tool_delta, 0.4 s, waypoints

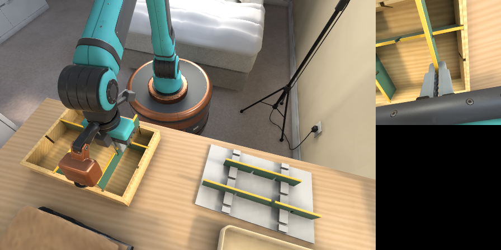R -177 499 249, 0 100 -4, 96 -1 -28, 4. Camera 616, 3 84 55, 100 -3 0

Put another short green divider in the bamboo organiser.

R498492508501499504496
